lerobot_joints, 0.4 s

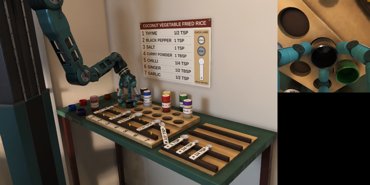R joints -74 13 90 -41 -99 -99, 251 342 53, 1 1 -100, -97 26 0, 46, tips 0 -31 152, 27 16 152, -27 16 152. Torso joints 811. Base. Camera 703 -850 479, -30 91 -28, 95 29 -7
{"j1.pos": -74.3, "j2.pos": 12.8, "j3.pos": 89.8, "j4.pos": -40.9, "j5.pos": -98.8, "j6.pos": -98.5, "grip.pos": 31, "thumb_x.pos": 0.0, "thumb_y.pos": -31.3, "thumb_z.pos": 152.3, "index_x.pos": 27.0, "index_y.pos": 15.6, "index_z.pos": 152.2, "middle_x.pos": -27.4, "middle_y.pos": 15.8, "middle_z.pos": 152.1, "t1.pos": 811.0, "forward.pos": 0.0, "left.pos": 0.0, "turn_left.pos": 0.0}

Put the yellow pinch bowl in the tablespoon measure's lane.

{"j1.pos": -83.4, "j2.pos": 14.0, "j3.pos": 93.5, "j4.pos": -41.3, "j5.pos": -101.7, "j6.pos": -102.9, "grip.pos": 42, "thumb_x.pos": 0.0, "thumb_y.pos": -39.5, "thumb_z.pos": 152.3, "index_x.pos": 34.2, "index_y.pos": 19.7, "index_z.pos": 152.2, "middle_x.pos": -32.9, "middle_y.pos": 18.9, "middle_z.pos": 152.1, "t1.pos": 811.0, "forward.pos": 0.0, "left.pos": 0.0, "turn_left.pos": 0.0}
